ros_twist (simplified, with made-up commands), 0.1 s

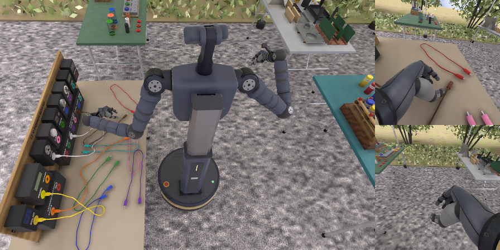R 407 -397 1117, 19 50 -85, 94 -34 0, 13, tips 15 27 124, 16 67 126, 6 43 74, -10 40 66, -22 39 60. L 221 516 828, 14 -69 -71, -98 -20 0, 14, tips 15 -27 124, 15 -67 126, 6 -43 74, -10 -40 66, -21 -39 60. Base. Camera -717 177 2057, 56 -9 -82, -8 -100 6

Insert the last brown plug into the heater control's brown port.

right_twist: {linear: {x: 0.000, y: 0.000, z: 0.000}, angular: {x: 0.00, y: 0.00, z: 0.00}}
right_gripper: {position: 0.013}
right_thumb: {thumb_x: 0.000, thumb_y: 0.000, thumb_z: 0.000}
right_index: {index_x: 0.000, index_y: 0.000, index_z: 0.000}
right_middle: {middle_x: 0.000, middle_y: 0.000, middle_z: 0.000}
right_ring: {ring_x: 0.000, ring_y: 0.000, ring_z: 0.000}
right_little: {little_x: 0.000, little_y: 0.000, little_z: 0.000}
left_twist: {linear: {x: -0.017, y: -0.023, z: 0.001}, angular: {x: 0.00, y: 0.00, z: 0.65}}
left_gripper: {position: 0.013}
left_thumb: {thumb_x: 0.000, thumb_y: 0.000, thumb_z: 0.000}
left_index: {index_x: 0.000, index_y: 0.000, index_z: 0.000}
left_middle: {middle_x: 0.000, middle_y: 0.000, middle_z: 0.000}
left_ring: {ring_x: 0.000, ring_y: 0.000, ring_z: 0.000}
left_little: {little_x: 0.000, little_y: 0.000, little_z: 0.000}
cmd_vel: {linear: {x: 0.000, y: 0.000}, angular: {z: 0.00}}
